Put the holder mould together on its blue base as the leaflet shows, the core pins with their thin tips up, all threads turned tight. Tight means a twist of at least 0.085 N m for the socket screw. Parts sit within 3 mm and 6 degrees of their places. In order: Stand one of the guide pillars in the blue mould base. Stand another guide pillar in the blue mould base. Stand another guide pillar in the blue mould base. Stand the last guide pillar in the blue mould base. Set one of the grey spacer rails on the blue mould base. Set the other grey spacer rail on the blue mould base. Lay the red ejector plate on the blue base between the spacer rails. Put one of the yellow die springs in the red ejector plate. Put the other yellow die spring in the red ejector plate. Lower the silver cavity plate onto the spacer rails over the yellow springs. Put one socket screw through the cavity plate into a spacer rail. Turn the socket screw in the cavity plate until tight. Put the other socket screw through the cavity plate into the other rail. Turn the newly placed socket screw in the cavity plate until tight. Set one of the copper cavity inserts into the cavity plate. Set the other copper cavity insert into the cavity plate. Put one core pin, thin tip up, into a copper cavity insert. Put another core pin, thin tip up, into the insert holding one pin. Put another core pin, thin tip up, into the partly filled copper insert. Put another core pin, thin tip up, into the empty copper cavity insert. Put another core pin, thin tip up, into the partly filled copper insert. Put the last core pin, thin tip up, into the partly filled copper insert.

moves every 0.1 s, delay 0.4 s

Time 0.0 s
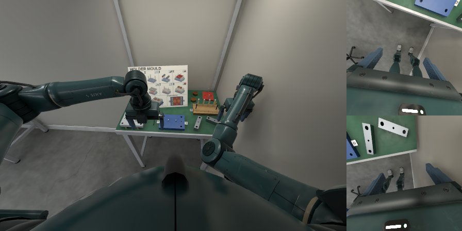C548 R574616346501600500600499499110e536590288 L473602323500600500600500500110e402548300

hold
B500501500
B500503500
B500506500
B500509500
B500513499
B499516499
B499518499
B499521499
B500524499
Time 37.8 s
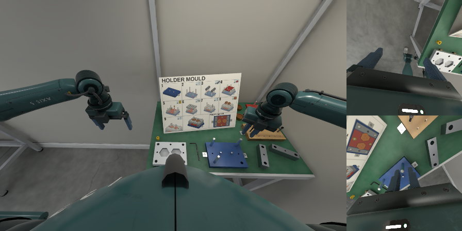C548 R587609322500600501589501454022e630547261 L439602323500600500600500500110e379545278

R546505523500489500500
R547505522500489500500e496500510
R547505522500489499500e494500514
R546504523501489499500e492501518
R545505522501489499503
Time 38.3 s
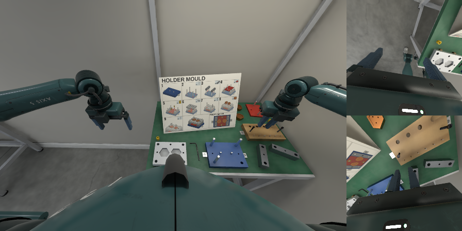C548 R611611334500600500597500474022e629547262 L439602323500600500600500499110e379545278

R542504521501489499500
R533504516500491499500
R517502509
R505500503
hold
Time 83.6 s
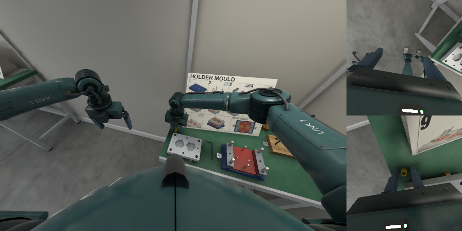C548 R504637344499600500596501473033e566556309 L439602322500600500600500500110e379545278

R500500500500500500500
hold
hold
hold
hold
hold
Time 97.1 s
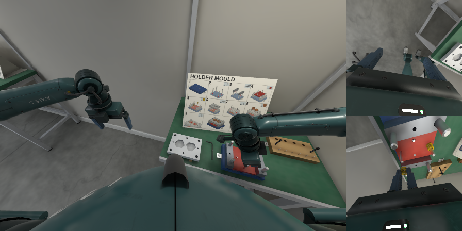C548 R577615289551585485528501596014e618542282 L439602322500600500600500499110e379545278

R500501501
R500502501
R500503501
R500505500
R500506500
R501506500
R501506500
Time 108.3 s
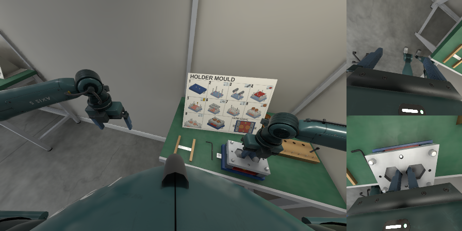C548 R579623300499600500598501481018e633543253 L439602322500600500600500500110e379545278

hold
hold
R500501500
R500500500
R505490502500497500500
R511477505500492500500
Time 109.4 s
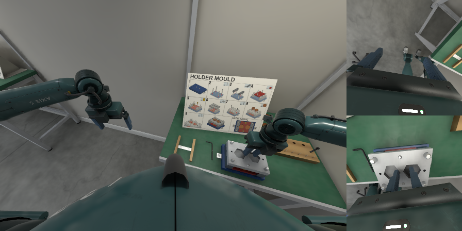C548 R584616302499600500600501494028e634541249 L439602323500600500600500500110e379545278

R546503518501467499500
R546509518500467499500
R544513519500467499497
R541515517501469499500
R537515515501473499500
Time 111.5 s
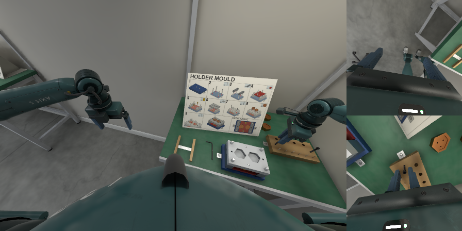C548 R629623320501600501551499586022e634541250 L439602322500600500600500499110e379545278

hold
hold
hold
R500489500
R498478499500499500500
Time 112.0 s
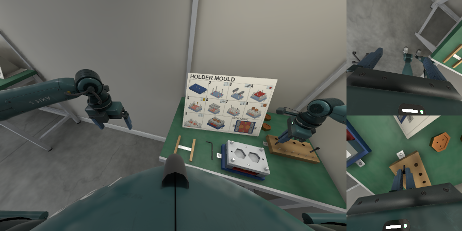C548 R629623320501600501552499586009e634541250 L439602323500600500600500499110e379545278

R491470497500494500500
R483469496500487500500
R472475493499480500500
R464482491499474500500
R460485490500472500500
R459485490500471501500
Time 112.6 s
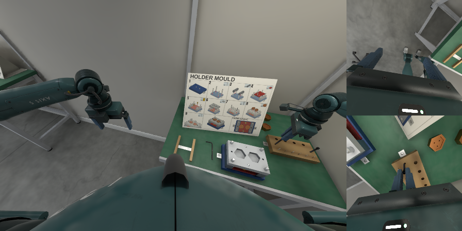C548 R627615319501600501549499587009e634540247 L439602323500600500600500500110e379545278

R459488489499471501500
R459491490499471500500
R458494490499471500500
R458496490500471500500
R458499489500471500500e497498517
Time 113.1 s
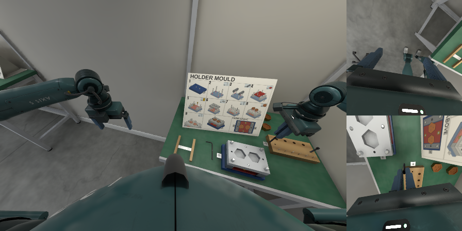C548 R609605315501600501504499600009e635539245 L439602323500600500600500500110e379545278

R458502489499472501500e496498521
R457504490499472501500e494499525
R457506489500472500500
R461506490500474500500
R467505491500478500500
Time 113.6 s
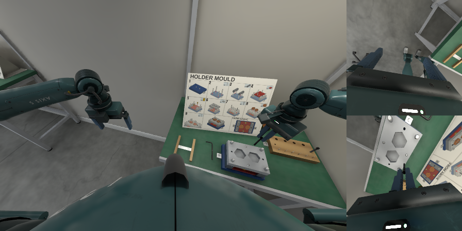C548 R584602308501600501447500585009e633539254 L439602323500600500600500499110e379545278

R481503495500487501500
R493501498500495501500
hold
hold
R501500501
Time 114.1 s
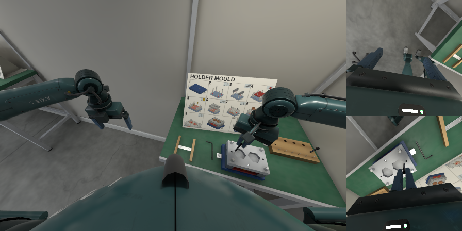C548 R564605303501600500415500553009e628540266 L439602322500600500600500499110e379545278

R502501502
R503502504
R503502504
R502504503
R500505501
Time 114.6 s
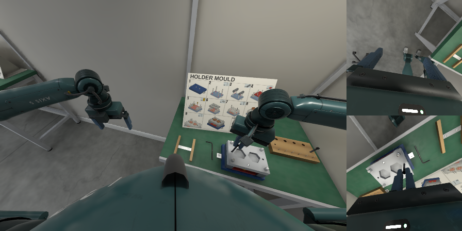C548 R563605303500600500414500551009e628540266 L439602323500600500600500499110e379545278

R500506500
R500505500
R500506500
R500505500
hold
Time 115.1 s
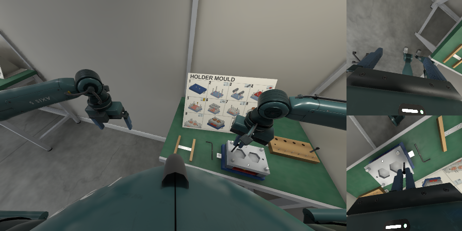C548 R564607305500600500414500551009e628541266 L439602323500600500600500500110e379545278

hold
R500509500
R500519500
R500522500
R500520501
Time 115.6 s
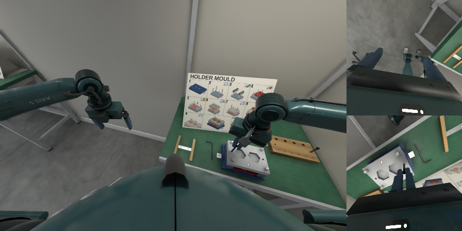C548 R564609305500600500414500551009e628541267 L439602322500600500600500500110e379545278

R500515500
R500508500
R500503500
hold
hold
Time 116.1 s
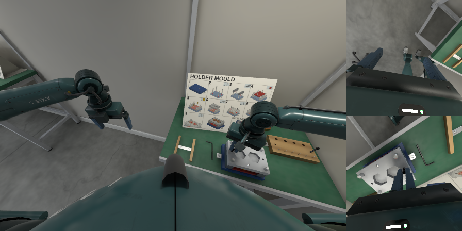C548 R564618305500600500414500551009e627545268 L439602323500600500600500500110e379545278

R501501501500524499500e500497502
R501501501500549499500
R501501501500559500500
R501501501500559500500
R501501501500560500500
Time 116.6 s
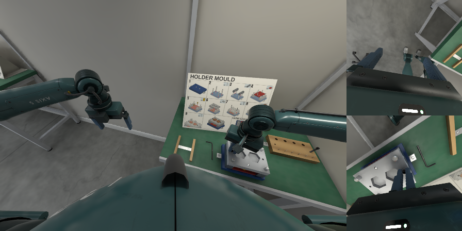C548 R564619305500600500416500554009e627545268 L439602323500600500600500499110e379545278

R501501501501561500500
R501501501501561500500e500501499
R501501501500560500500
R500501501500560500500
R500501501500560500500
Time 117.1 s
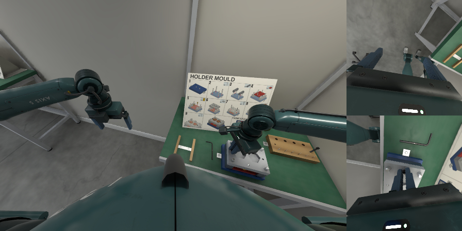C548 R564619305500600500496500600009e627546268 L439602323500600500600500499110e379545278

R500501501500559500500
R500501501500560500500e500501500
R501501501500560500500
R501501501500560500500
R501501501500560500500
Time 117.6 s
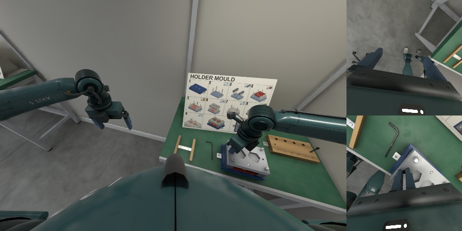C548 R564619304500600500592500539009e627548267 L439602323500600500600500500110e379545278

R501501501501561500500
R501501501501561499500e500501500
R501501501500560500500
R501501501500560500500
R501501501500556500500
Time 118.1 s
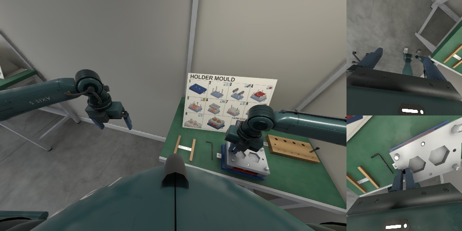C548 R564619304500600500584500445009e627549267 L439602323500600500600500500110e379545278

R501501501500536500500
R501501501500514500500
hold
hold
R500500500
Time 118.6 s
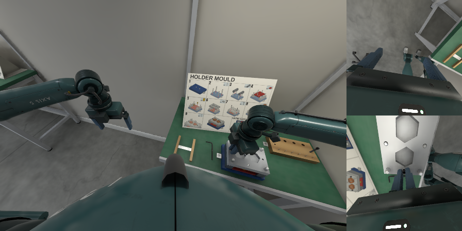C548 R564620305500600500485500401009e627551266 L439602323500600500600500500110e379545278

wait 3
R500500500500500500510
R500500500500500500507
hold
hold
R500500500500498500500
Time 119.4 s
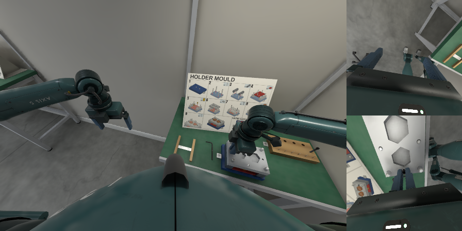C548 R564620304500600500479500402009e627551266 L439602323500600500600500500110e379545278

R500500500500480499500
R500500500501458499500
R500500500501444500500
R501500500500441500500
R500500500499440500500e500496502
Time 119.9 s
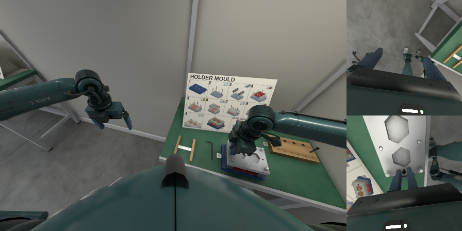C548 R564620304500600500483500401016e627551266 L439602323500600500600500499110e379545278

R500500500500440499500
R500500500500440500500
R500500500500441500500e499495502
R500500500500440500500
R500500500500440499500
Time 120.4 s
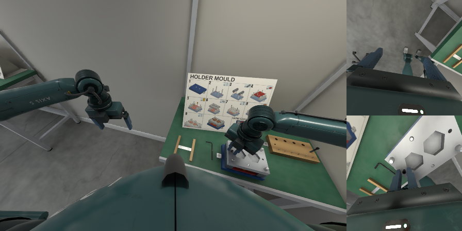C548 R564619304500600501583500444016e627550266 L439602322500600500600500500110e379545278

R500500500500440499500
R500499500500440499500
R500500500500440500500e500496501
R500500500499440500500
R500500500500440499500
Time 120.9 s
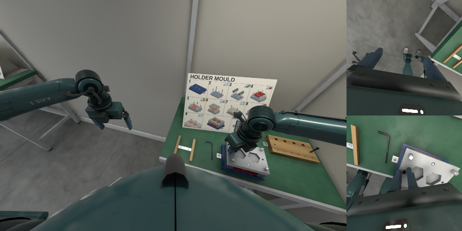C548 R564620304500600501592500538016e627549267 L439602323500600500600500500110e379545278

R500500500500440499500
R500500500500440500500e500496501
R500500500500440500500
R500500500500440500500
R500500500500441499500e499495503
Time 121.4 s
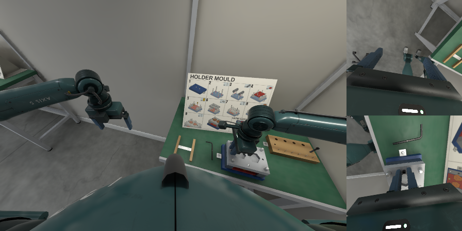C548 R564619304500600501495499600016e627547268 L439602322500600500600500499110e379545278

R500500501500441499500
R500500500500440500500
R501500500500440500500
R501500500500441500500
R500500500500440500500e499495502
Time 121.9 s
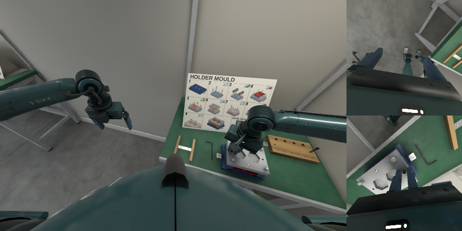C548 R564620305500600501409500541016e627545269 L439602323500600500600500500110e379545278

R500500500500442499484
R500500500500460499500
R500500499500484500500
hold
R501500500500502500500
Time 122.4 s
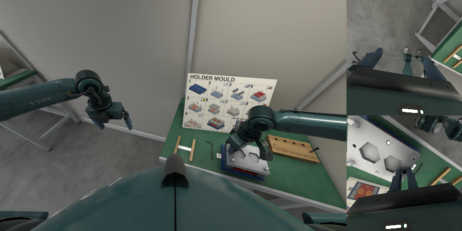C548 R564620305500600501422501437014e627543269 L439602322500600500600500500110e379545278

R501500500499520500500
R501500500500544500500
R501500500500557500500
R500500500500560500500e500502500
R500500500500560500500
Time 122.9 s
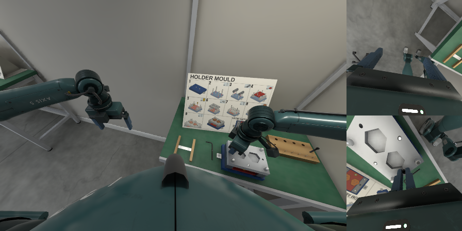C548 R564620304500600500424500435009e627543269 L439602323500600500600500499110e379545278

R500500500500560500500
R500500500500560500500
R500500500500560500500e500501500
R500500500501560500500
R500500500501561500500
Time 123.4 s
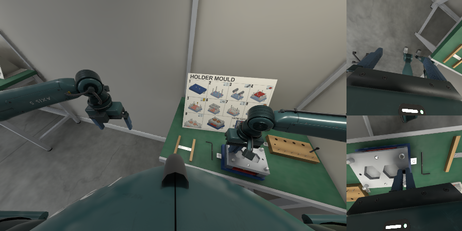C548 R564620304500600500407500536009e627545268 L439602322500600500600500500110e379545278

R500500500500561501500
R500500500500560501500
R500500500500560500500e500501500
R500500500500560500500
R500500500500560500500
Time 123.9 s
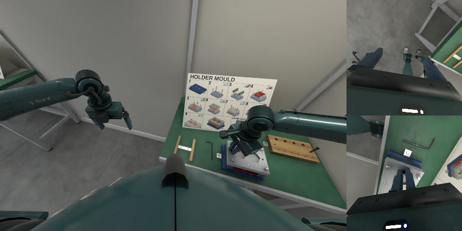C548 R564620304500600500492500600009e627547268 L439602323500600500600500500110e379545278

R500500500501560500500
R500500500501560500500e501500499
R500500500500560501500
R500500500500560501500
R500500500500560500500
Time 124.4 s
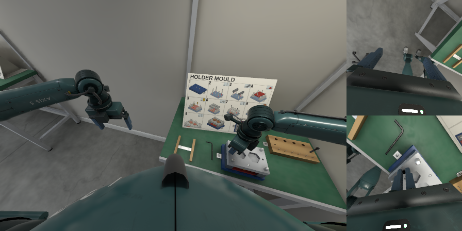C548 R564620304501600500586499552009e627549267 L439602323500600500600500500110e379545278

R500500500500560500500
R500500500500560500500
R500500500501559500500e501500499
R500500500501560500500
R500500500500560501500
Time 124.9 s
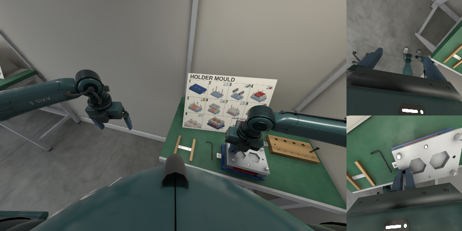C548 R564620304500600500584500446009e627550267 L439602322500600500600500500110e379545278

R501500500500559501500
R501500500500540500500
R501500500500517499500
hold
hold
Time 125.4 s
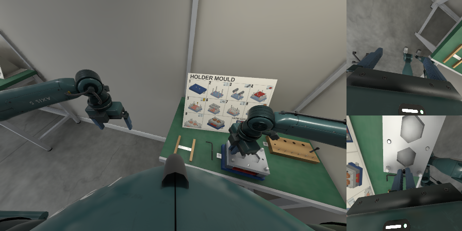C548 R564620304500600500491500400009e627552266 L439602322500600500600500499110e379545278

R500500500500500500510
R500500500500500500507
hold
hold
R500500500500498500500
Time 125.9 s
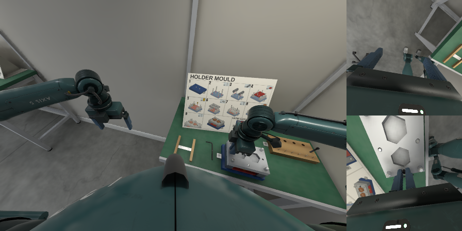C548 R564620304500600500475500403010e627552266 L439602323500600500600500500110e379545278

R500500500500479500500
R500500500500456500500e500495502
R499500500500443500500
R499500500500440500500
R500500500500439500500
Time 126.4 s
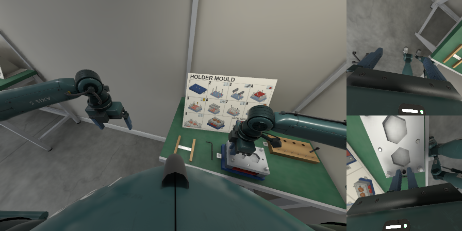C548 R564620304500600500487500401016e627552266 L439602323500600500600500500110e379545278

R500500500500439500500
R500500500500440500500e500494502
R500500500500440500500
R500500500500440500500
R500500500500440500500
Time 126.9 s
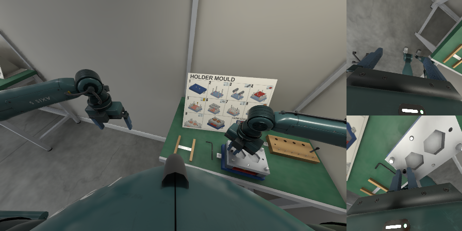C548 R564620305500600501575501434016e627550266 L439602323500600500600500499110e379545278

R500500500500439500500
R500500500500440499500e500494503
R500500500501440499500
R500500500500440500500
R500500500500439500500
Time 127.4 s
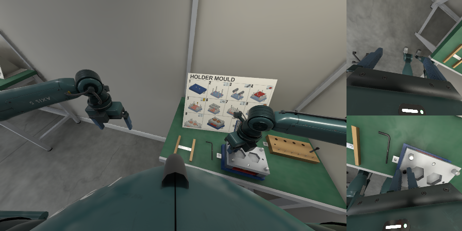C548 R564620305499600500592501538016e627549267 L439602323500600500600500500110e379545278

R500500500500439500500
R500500500500440500500
R500500500500440500500e500494502
R500500500501440500500
R500500500501439500500
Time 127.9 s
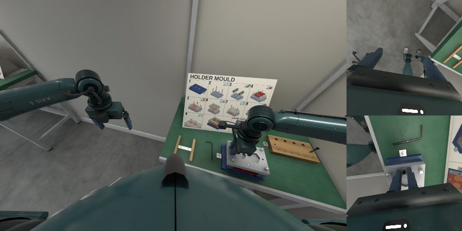C548 R564620304499600500495500600016e627547268 L439602322500600500600500500110e379545278

R500500500500439499500
R500500500500440499500
R500500500500440500500
R501500500500440500500e499494502
R501500500500439500500
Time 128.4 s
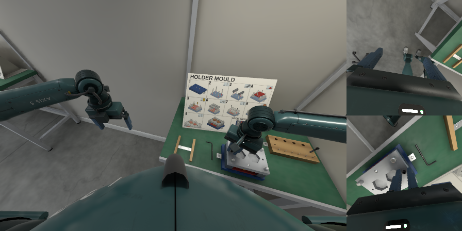C548 R564620304500600500408500540016e627545268 L439602323500600500600500500110e379545278

R500499500500441500484
R500500500500460500500
R500500500500484500500
hold
R500500500500501500500
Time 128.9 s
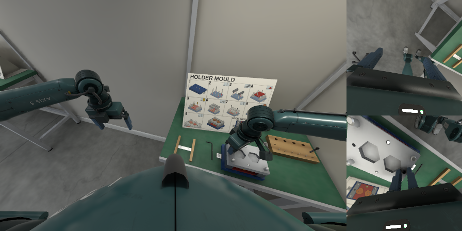C548 R564620304500600500417500444016e627544269 L439602322500600500600500500110e379545278

R500500500500520500500
R500500500500544500500
R500500500500557501500
R500500500500559501500e500501499
R500500500500560500500
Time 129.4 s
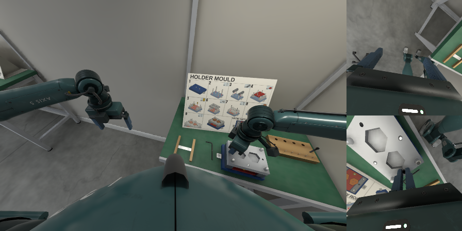C548 R564620304500600500426500433009e627544269 L439602323500600500600500499110e379545278

R500500500500560500500
R499500500500560500500
R499500500500561500500
R499500500500560501500e500502499
R499500500500560501500
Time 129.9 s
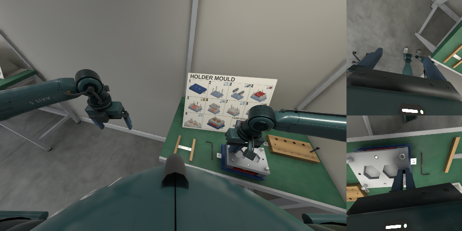C548 R564619304500600501406499534009e627545268 L439602322500600500600500499110e379545278

R499500500500560501500
R499500500500560500500e500503500
R499500500500560501500
R499500500500560501500
R499500500500561501500e500502499
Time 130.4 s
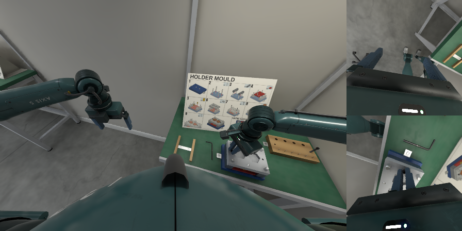C548 R564620304500600501478499598009e627546268 L439602323500600500600500500110e379545278

R499500500500561501500
R499500500500560501500
R499500500500560501500
R499500500499560501500e500501500
R499500500500560501500
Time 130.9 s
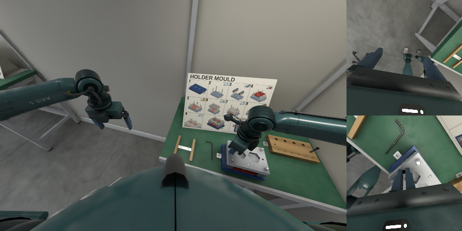C548 R564620304500600501585500553009e627548267 L439602323500600500600500500110e379545278

R499500501500560500500
R500500500500560501500
R500500500500560501500e500500499
R500500500500560500500
R500500500500560500500
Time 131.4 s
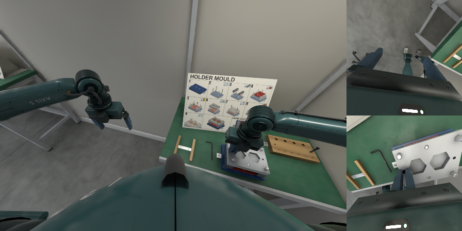C548 R564620304500600500585500448009e627550267 L439602323500600500600500500110e379545278

R500500500500558500500
R500500500500540500500
R500500500500517500500
hold
hold
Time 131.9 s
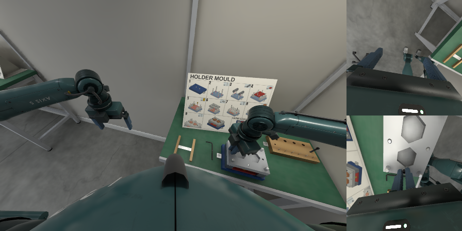C548 R564620304500600500503500400009e627551266 L439602322500600500600500499110e379545278

R500500500500500500510
R500500500500500500507
hold
hold
R500500500500498500500
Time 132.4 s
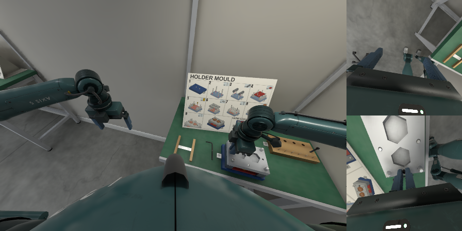C548 R564620304500600500477500403009e627552266 L439602323500600500600500499110e379545278

R500500500500480500500
R500500500500457500500
R500500500500443500500e500494502
R500500500500440500500
R500500500500440500500
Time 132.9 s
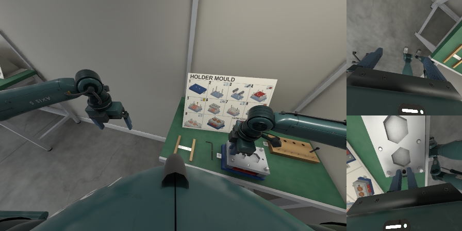C548 R564620304500600500489500401016e627552266 L439602323500600500600500500110e379545278

R500501500500440500500
R500500500500440500500
R500500500500440500500
R500500500500440500500e500495502
R500500500500440500500
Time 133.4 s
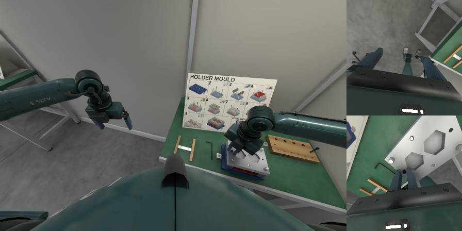C548 R564620304500600500582501443016e627550266 L439602323500600500600500500110e379545278

R500499500500440500500
R500500500500440500500
R500500500501440500500e500496501
R500500500501440500500
R500500500500440500500
